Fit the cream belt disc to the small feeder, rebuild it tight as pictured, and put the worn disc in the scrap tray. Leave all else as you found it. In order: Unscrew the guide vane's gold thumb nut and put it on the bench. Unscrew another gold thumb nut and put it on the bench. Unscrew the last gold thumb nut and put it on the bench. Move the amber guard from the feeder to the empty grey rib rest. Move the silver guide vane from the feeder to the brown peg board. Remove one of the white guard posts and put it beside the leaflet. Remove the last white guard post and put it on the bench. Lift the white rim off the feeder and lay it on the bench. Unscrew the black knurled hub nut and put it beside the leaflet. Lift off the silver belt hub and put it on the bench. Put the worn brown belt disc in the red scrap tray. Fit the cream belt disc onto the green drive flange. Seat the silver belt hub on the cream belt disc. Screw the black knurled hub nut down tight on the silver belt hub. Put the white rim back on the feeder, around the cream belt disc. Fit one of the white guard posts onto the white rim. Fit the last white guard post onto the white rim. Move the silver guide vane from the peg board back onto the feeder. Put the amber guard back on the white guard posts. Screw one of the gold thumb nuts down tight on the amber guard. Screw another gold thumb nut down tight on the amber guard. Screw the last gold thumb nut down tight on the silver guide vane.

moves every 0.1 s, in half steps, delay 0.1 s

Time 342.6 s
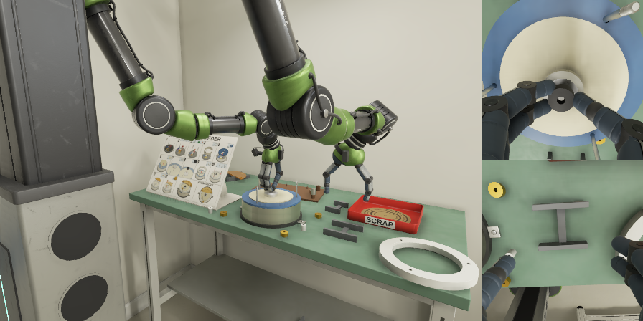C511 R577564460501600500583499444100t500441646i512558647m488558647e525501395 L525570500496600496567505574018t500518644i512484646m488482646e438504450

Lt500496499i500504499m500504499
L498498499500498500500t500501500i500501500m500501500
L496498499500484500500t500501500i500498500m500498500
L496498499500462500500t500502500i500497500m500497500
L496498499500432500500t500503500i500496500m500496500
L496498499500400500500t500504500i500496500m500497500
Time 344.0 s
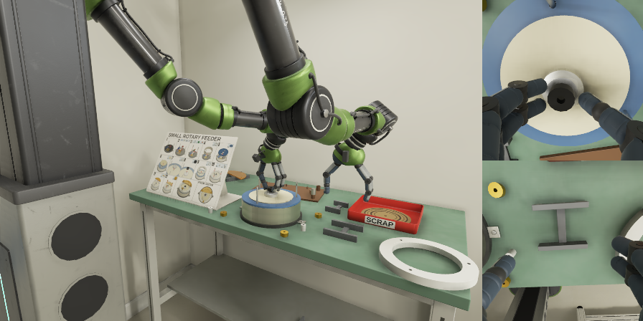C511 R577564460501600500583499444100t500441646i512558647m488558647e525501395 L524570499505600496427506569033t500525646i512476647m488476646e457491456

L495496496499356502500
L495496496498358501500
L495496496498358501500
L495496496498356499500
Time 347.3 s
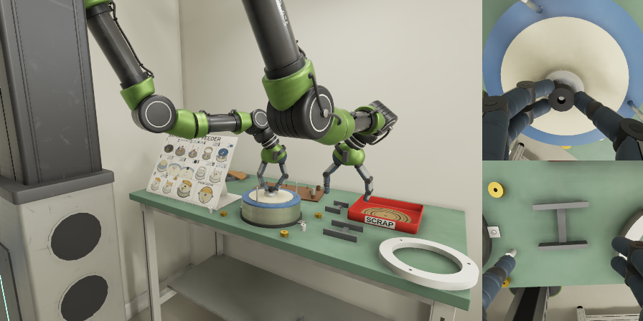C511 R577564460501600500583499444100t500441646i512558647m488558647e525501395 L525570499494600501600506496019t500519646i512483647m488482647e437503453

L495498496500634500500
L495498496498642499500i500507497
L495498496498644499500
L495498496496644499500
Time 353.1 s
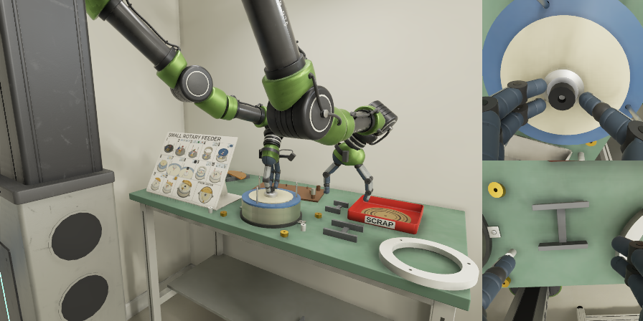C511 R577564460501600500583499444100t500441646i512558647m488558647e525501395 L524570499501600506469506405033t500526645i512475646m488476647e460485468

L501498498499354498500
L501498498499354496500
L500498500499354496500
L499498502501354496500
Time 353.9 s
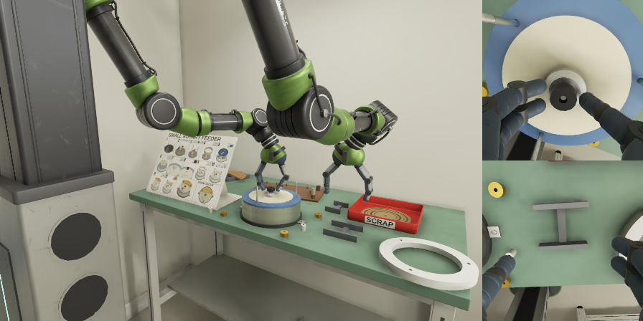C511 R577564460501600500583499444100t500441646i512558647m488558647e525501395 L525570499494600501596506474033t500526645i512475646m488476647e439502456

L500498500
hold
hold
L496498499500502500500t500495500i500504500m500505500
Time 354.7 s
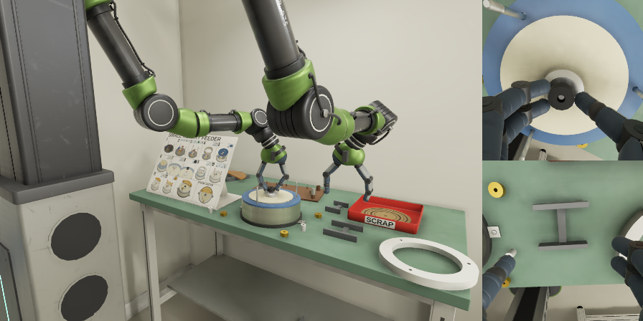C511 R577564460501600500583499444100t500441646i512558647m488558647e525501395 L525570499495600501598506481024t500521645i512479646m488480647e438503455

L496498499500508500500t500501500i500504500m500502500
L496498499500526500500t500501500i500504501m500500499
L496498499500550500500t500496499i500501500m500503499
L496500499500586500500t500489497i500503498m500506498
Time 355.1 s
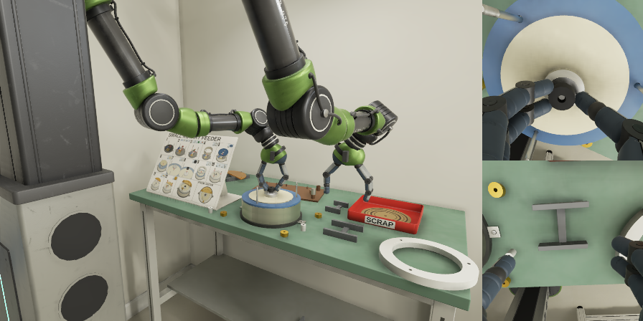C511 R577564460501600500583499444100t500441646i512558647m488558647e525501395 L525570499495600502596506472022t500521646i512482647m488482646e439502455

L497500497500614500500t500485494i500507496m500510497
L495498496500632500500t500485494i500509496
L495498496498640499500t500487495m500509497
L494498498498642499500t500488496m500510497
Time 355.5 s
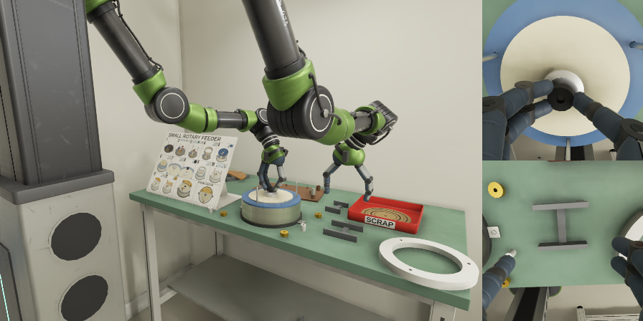C511 R577564460501600500583499444100t500441646i512558647m488558647e525501395 L525570499496600506560507420018t500518645i512482646m488483646e444498461

L494498498498644499500
L494498500498644501500i500509497
L494498500498642501500
L494496500499642502500
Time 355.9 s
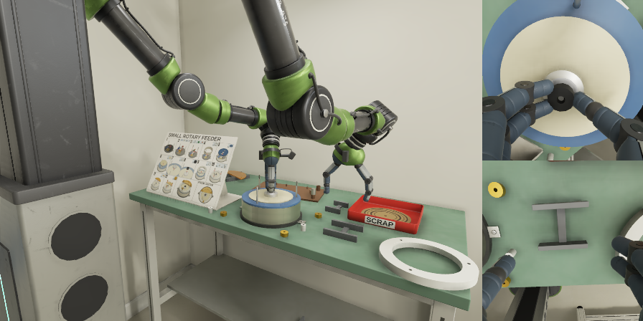C511 R577564460501600500583499444100t500441646i512558647m488558647e525501395 L525570499502600506482506402018t500518645i512482646m488484646e456488467

L492498500499642502500
L492498500499644502500
L494498500501644502500
L494498500501644502500
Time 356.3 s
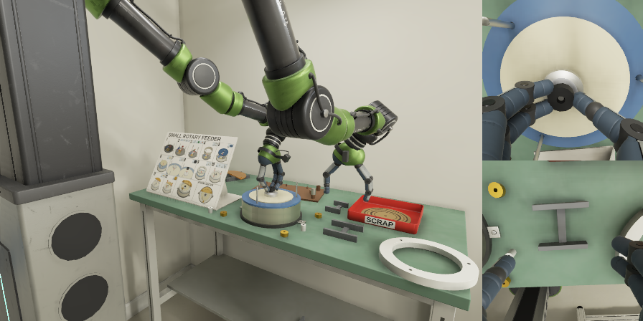C511 R577564460501600500583499444100t500441646i512558647m488558647e525501395 L524570499506600502416506446018t500518645i512482646m488484646e466478469

L493498502502640501500
L493496502502622501500
L495496503502600501500
L496498501504584501500
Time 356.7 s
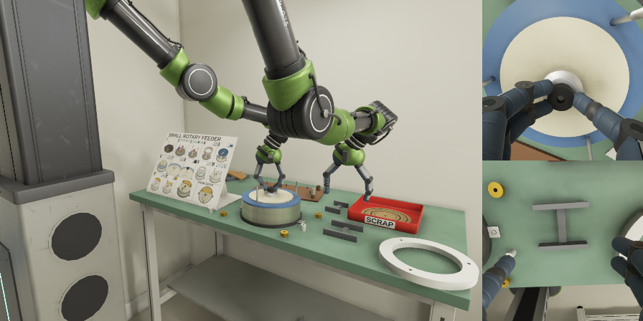C511 R577564460501600500583499444100t500441646i512558647m488558647e525501395 L524570499506600497402506519018t500518645i512482646m488484646e465482463

L496498501502578501500t500490497i500508498m500508498
L496498501502576501500t500492498i500506498m500507498
L498498501502576501500
L498498501502576501500t500491497i500507498
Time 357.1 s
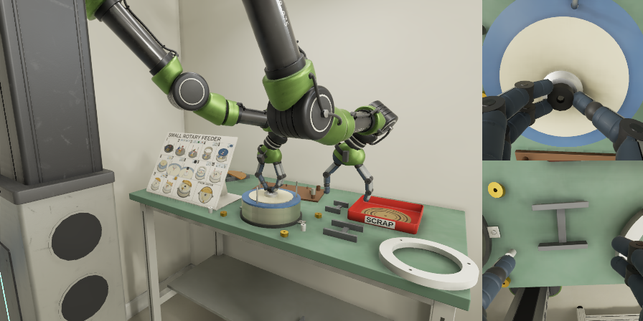C511 R577564460501600500583499444100t500441646i512558647m488558647e525501395 L524570499504600496421506561018t500518645i512482646m488483646e460489458

L498498501501576498500t500490496i500509497m500508497
L498498499501574498500t500489496i500510497m500510497
L498498499501570498500t500491496i500509497m500509497
L496498499502550501500t500492497i500508497m500508497
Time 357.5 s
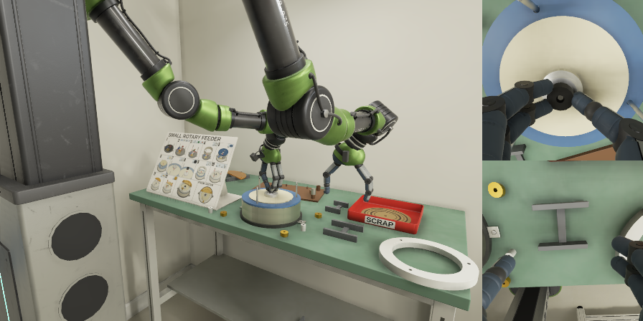C511 R577564460501600500583499444100t500441646i512558647m488558647e525501395 L524570499502600494454506589017t500517645i512482646m488484646e454494454

L496498501502528501500t500491497
Lt500489496i500509497m500509497
Li500510497m500510497
hold
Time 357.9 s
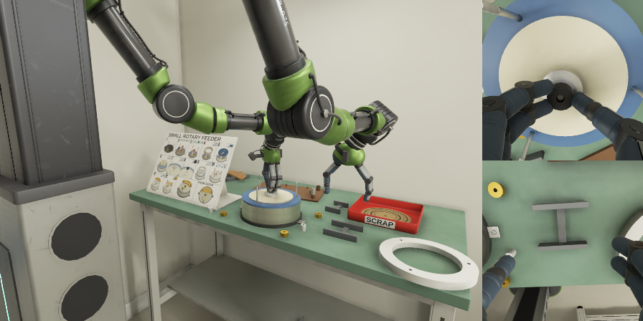C511 R577564460501600500583499444100t500441646i512558647m488558647e525501395 L525570500501600495470505595017t500517645i512482646m488484646e451497453

hold
L496498499498512499500
L496498499500526500500
L496498499500536500500
L496498499501540498500
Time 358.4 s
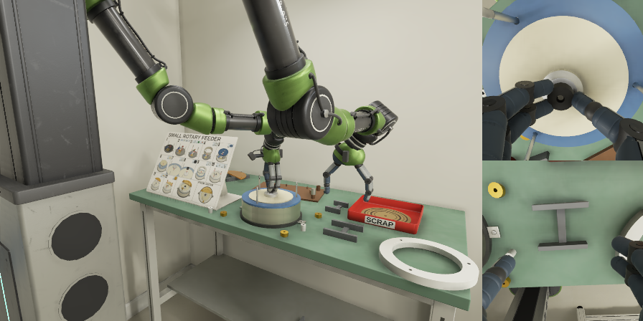C511 R577564460501600500583499444100t500441646i512558647m488558647e525501395 L525570500500600495478505597017t500517645i512482646m488484646e450497452

L496498499501540498500
L496498501500540500500
L496498501500528500500
L496498501500516500500
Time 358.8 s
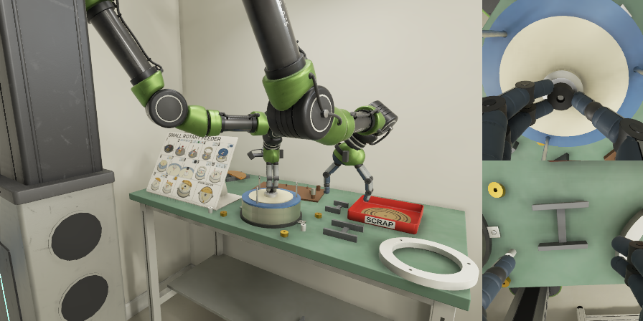C511 R577564460501600500583499444100t500441646i512558647m488558647e525501395 L525570500499600495500505600017t500517645i512482646m488484646e446500451

hold
hold
hold
R516504494504466495500 Lt500495498i500505498m500505498
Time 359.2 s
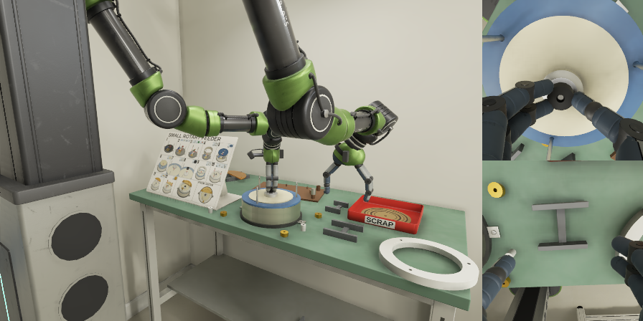C511 R577564460501600500583499444100t500441646i512558647m488558647e525501395 L525570500499600495504505600017t500517645i512482646m488484646e445500451

R538508491508428488500 Lt500499500i500501500m500501500
R559514484510396482500 L496496501t500501500i500498500m500498500
R566518482509382478500 L496494501t500503500i500497500m500497500
R567520478503378476500 L496476499t500504500i500497500m500496500
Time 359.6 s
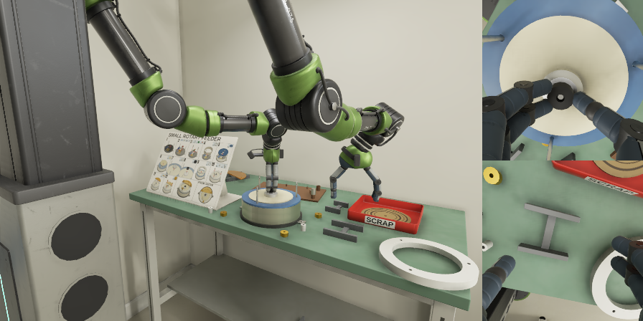C511 R585566459507600505598494481100t500441645i512558647m488558647e530498397 L525570500499600495504505600020t500519645i512480647m488482647e445500451

R564518473497376474500 L494452498t500506500i500495500m500494500
R555514464490376476500 L491422502i500496500m500494500
R543510452484376483500 L482404505
R527506439478374491500 L453406517m500498500
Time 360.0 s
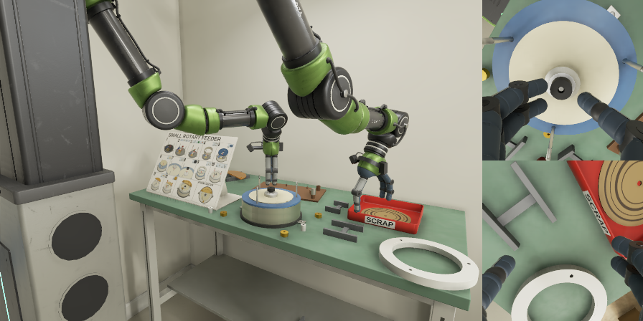C511 R596569454514598513585481549100t500441645i512558647m488558647e537492402 L524562500499600495504505600032t500525645i512476647m488476647e444501450

R515502427473374498500 L420420530502500501500t500501500
R505500422474374505500 L386450545
R501498421475374507500 L367474554502500501500
R503500426479374508500 L356492557502500501500
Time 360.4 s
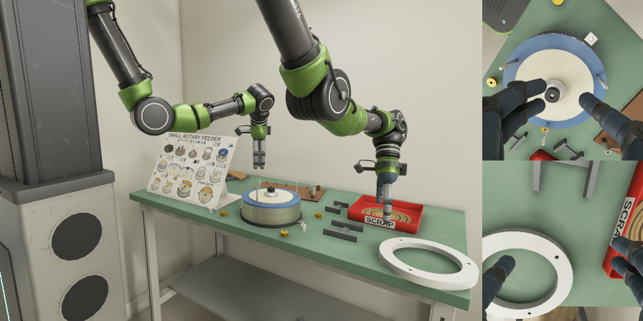C511 R599570443507599508530491595100t500441645i512558647m488558647e535493402 L511550505500600496504504600034t500526645i512475647m488475647e436504450

R509504430483374507500 L353498558504500501500
R519506437488374505500 L353500558504500501500
R528510442494374500500 L353500558504500501500
R535510446499374498500 L356500557504500499500
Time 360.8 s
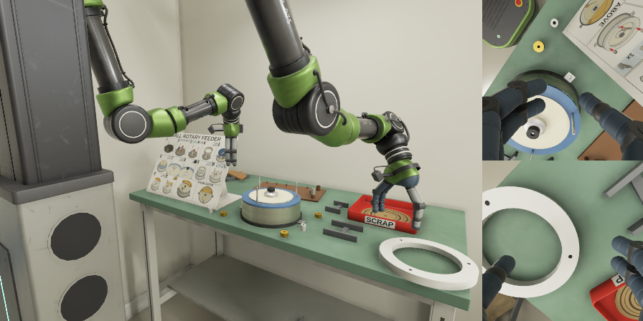C511 R601571431499600501459499591100t500441645i512558647m488558647e529499395 L487549515500600497504503600034t500526645i512475647m488475647e421509446

R538510449501374498500 L360498556
R538510451501374496500 L375498548504500501500
R537510453501376496500 L396498540504500501500
R530508463503386497500 L432500525
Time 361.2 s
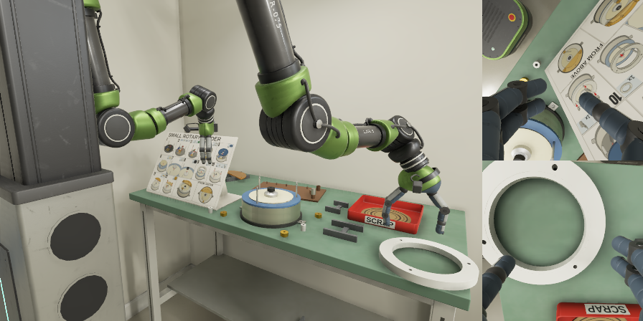C511 R608573423497600499409498540100t500441645i512558647m488558647e521505386 L464549524500600499504501600034t500526645i512475647m488475647e411511442

R523508473504400495500
R517522478503434497500
R517536478503464497500
R511534484
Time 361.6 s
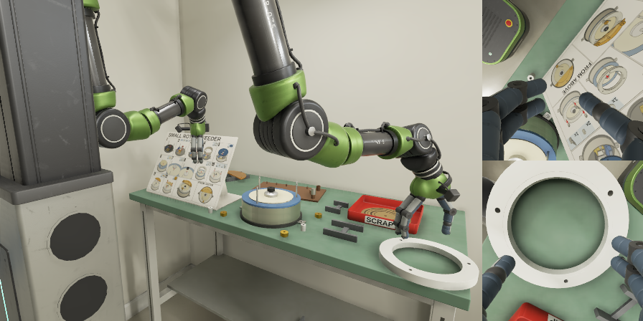C511 R612576418499600499401499489100t500441645i512558647m488558647e518507379 L458549526500600500504500600034t500526645i512475647m488475647e408512440

R505520491
hold
hold
hold
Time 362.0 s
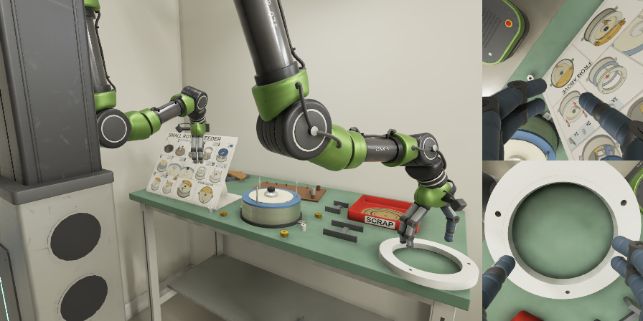C511 R613580417499600500401499486100t500441645i512558647m488558647e519507379 L458549526500600500504500600034t500526645i512475647m488475647e408512440

hold
hold
hold
L500500500
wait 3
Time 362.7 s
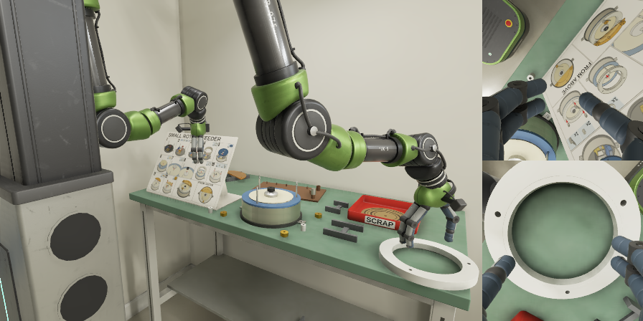C511 R613580416499600500401499486100t500441645i512558647m488558647e519507379 L458549526500600500504500600034t500526645i512475647m488475647e409512440

R498512499
R496528499501502498500
R496542499
R496550499
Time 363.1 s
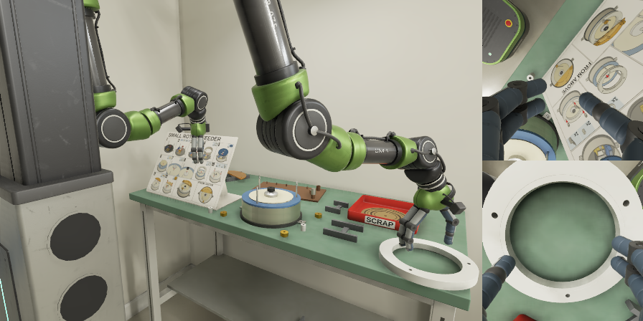C511 R613583416500600500401500486100t500441645i512558647m488558647e519507379 L458549526500600500504500600034t500526645i512475647m488475647e409512440

R499550498
R498544499
R498530499
R496514499
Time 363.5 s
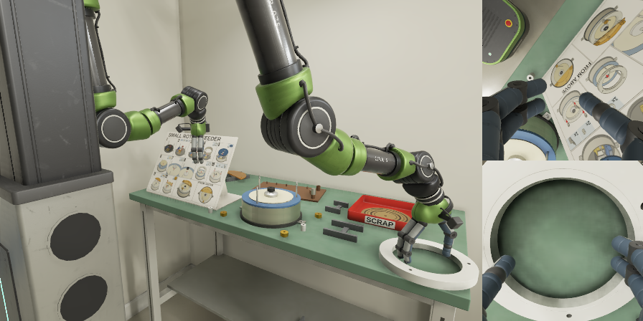C511 R613591416500600500401500487100t500441645i512558647m488558647e521506380 L458549527500600500504500600034t500526645i512475647m488475647e409512440

hold
hold
hold
hold
Rt500488501i500509501m500509501
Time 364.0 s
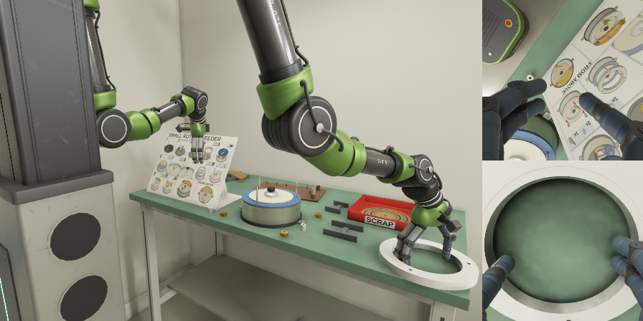C511 R613592416500600500401500487100t500441645i512558647m488558647e521506380 L458549526500600500504500600034t500526645i512475647m488475647e409512440

Rt500485499i500512499m500512499
Rt500484497i500513498m500513498
Rt500480493i500514497m500515496
Rt500478491i500517495m500519494
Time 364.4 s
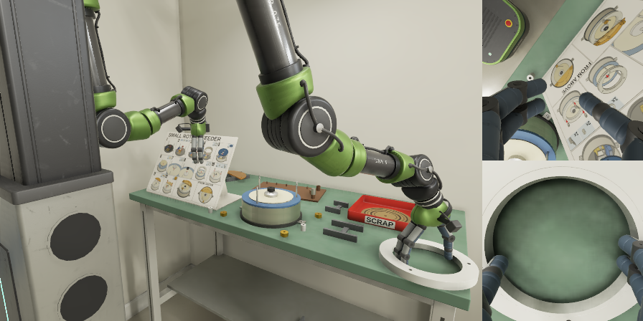C511 R613592416500600500401500487115t500433647i512565648m488565648e521506380 L458549526500600500504500600034t500526645i512475647m488475647e409512440

Rt500472487i500522492m500524491
Rt500463478i500530486m500531485
Rt500458472i500532484m500532484
Rt500460473
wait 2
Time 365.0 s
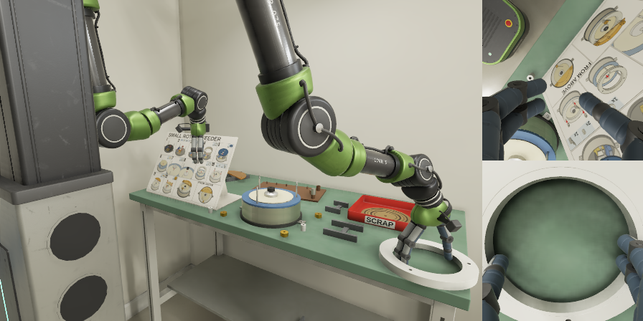C511 R612592416500600500401500487116t500432648i512565649m488565649e521506380 L458549526500600500504500600034t500526645i512475647m488475647e409512440

hold
hold
R501482498
R501462498
R500430500
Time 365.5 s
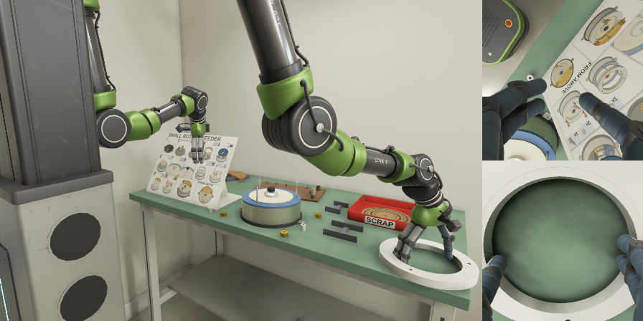C511 R612591416499600500401499487116t500432647i512564649m488564649e522506380 L459549527500600500504500600034t500526645i512475647m488475647e409512440

R498408499
R496390499
R496382501
R492382506
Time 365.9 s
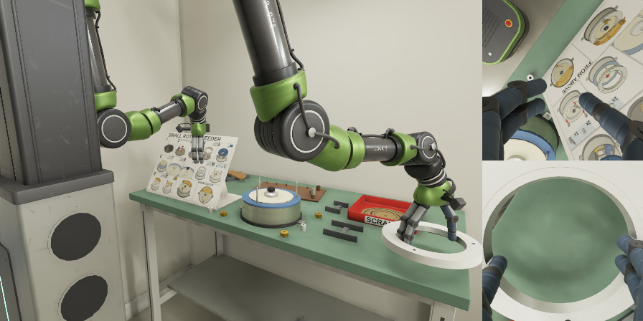C511 R613577416500600500401500487116t500431647i512564649m488564649e518507378 L459549526500600500504500600034t500526645i512475647m488475647e409512440

R483384516
R459400538498496499500
R430422565498494499500
R405452586500490500500
